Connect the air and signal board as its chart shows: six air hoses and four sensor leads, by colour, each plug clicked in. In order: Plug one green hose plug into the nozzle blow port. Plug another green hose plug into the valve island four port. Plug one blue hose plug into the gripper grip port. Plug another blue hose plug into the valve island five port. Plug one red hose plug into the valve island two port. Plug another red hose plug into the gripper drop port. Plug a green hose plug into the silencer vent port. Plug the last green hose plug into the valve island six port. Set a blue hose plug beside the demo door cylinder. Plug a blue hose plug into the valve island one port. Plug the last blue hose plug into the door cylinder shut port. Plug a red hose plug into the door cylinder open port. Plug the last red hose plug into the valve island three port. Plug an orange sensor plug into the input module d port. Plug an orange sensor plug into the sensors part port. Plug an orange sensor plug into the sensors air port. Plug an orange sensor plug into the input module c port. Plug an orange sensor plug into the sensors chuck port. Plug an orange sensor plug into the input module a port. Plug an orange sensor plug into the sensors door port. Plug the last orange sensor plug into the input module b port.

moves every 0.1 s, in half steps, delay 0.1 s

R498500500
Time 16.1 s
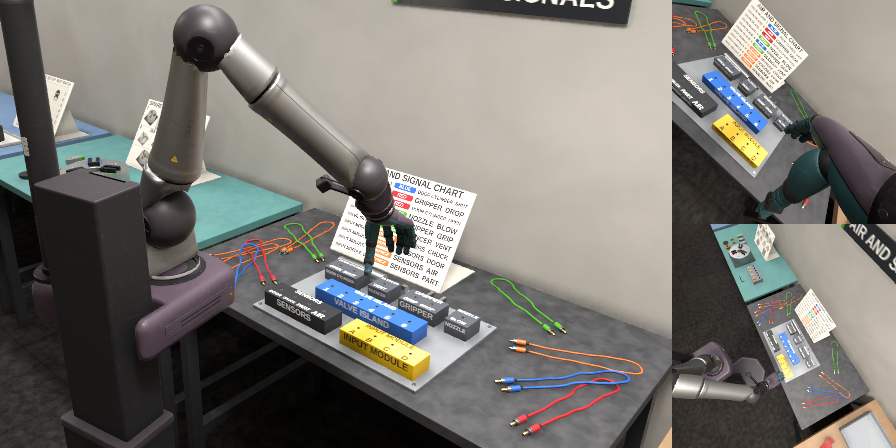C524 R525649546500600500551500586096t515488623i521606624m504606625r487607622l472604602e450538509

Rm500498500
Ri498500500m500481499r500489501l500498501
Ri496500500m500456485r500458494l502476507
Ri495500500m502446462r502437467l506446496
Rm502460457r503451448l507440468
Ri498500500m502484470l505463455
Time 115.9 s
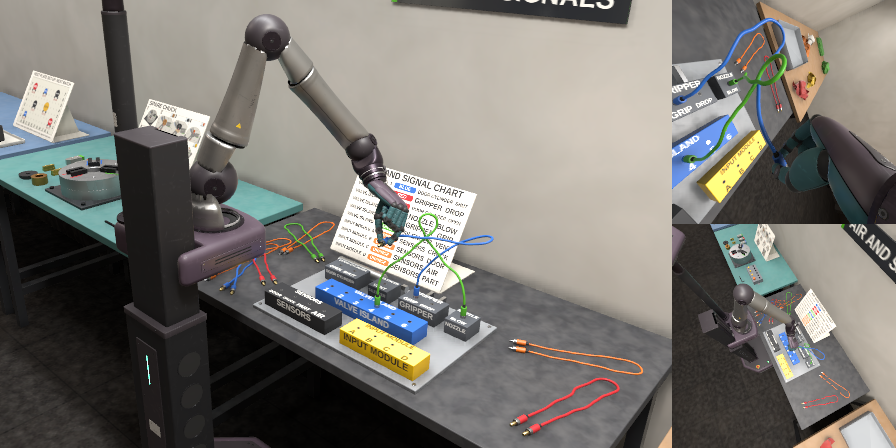C524 R532666608478588458588500453002t516535624i516560625m507545562r490543556l478542551e462553622

hold
R495500497500506500500
R493498497504512497500
R491498493513514492500
R488496490524512486500
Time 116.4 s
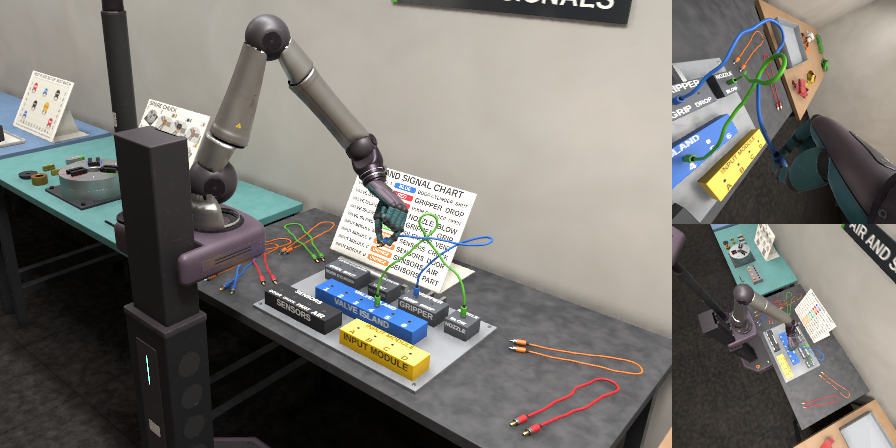C524 R531666608477588459587500450002t516535624i516560625m507545562r490543556l478542551e462553622

R488496488533504481500
R488496490539496478500
R491496491541490476500
R493498491541486476500
R495498491541486478500t500515495i503486495
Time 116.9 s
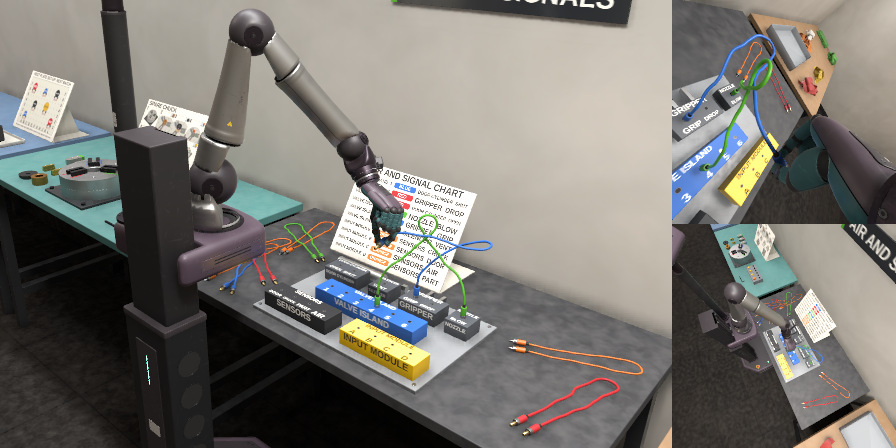C524 R530666607488597481586501449002t516535624i516560625m507545562r490543556l478542551e453549618

R497498492541486478500t500518494i503483494
R503498493543486479500t500520492i503480492
R508498497543484479500t501522491i503478490
R514500496544486481500t501515495i502485494
R516500496544486481500t501512496i502488496
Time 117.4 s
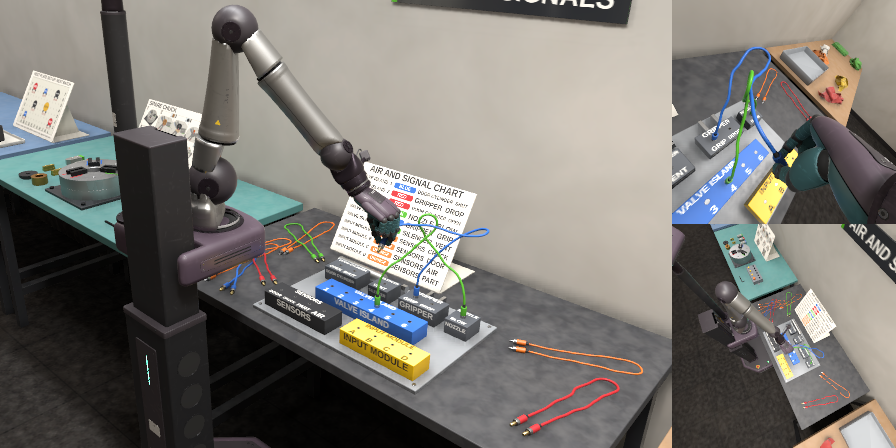C524 R531666607504599511591500458001t516536624i516560625m507545562r490543556l478542551e446548614

R516502498544486483500t501513496i502487496
R516502498544484483500t500511496i502488496
R516502498544486483500
R516502498544486485500
R518508497545486487500t501513496i502486496
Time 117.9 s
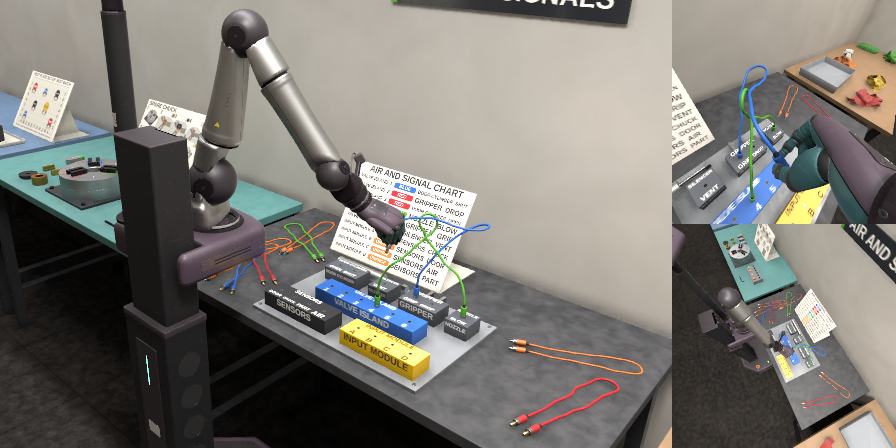C524 R535666607514590542595500468002t516536624i515561625m507545562r490543556l478542551e453549608

R518520499547486487500
R516550500547486489500
R514578500545486489500
R510608500535490491500m500500501
R506626499525492494500
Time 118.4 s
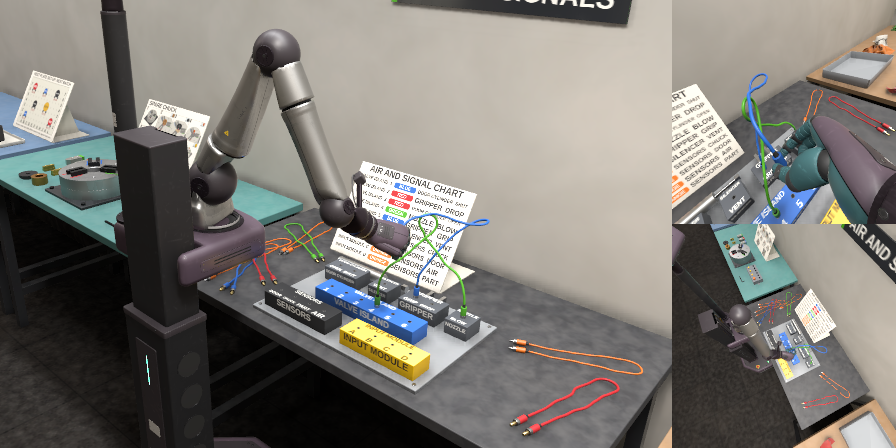C524 R539673608515570570598501478002t516536624i515561626m507545562r490543556l478542551e472559596

R500630500t500512496i502488495
R498624500
R496606501t501515495i503485494
R496588501t501512496i502487496
R498566500i502488496
